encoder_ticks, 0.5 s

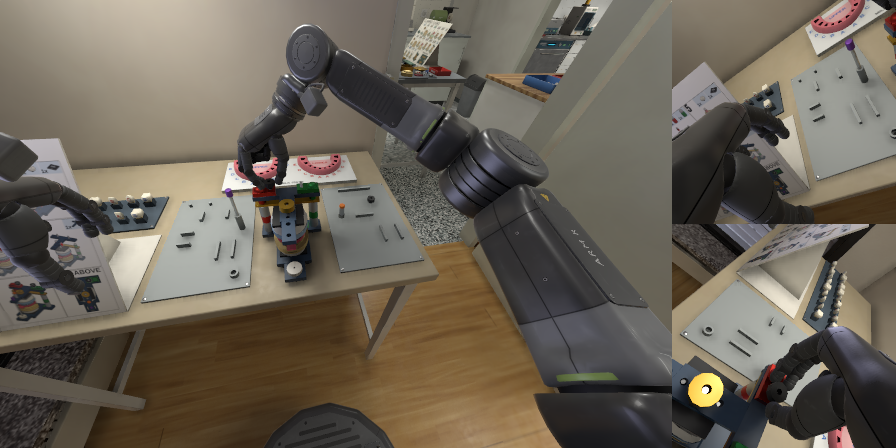R joints 107 14 -74 63 111 -80 -39, 566 31 980, 0 -1 -100, -2 100 -1, 18, tips 15 30 125, 24 63 126, 7 64 125, -10 40 65, -21 39 59. L joints 146 67 -100 135 89 -92 76, 394 248 1013, 1 0 -100, -99 -17 -1, 74, tips 15 -2 124, 24 -91 126, 7 -92 125, -10 -40 66, -21 -39 59. Torso joints 170. Base. Camera 171 -17 1250, 67 -16 -72, -20 -98 4
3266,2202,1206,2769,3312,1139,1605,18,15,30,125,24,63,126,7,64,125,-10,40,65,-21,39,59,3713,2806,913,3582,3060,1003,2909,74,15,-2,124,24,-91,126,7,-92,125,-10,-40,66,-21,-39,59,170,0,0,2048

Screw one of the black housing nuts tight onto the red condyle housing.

3260,2209,1215,2788,3294,1146,1636,0,16,43,122,23,54,124,7,58,124,-10,40,64,-21,39,57,3713,2804,914,3582,3062,1002,2911,75,15,-2,124,24,-91,126,7,-92,125,-10,-40,66,-21,-39,59,170,0,0,2048
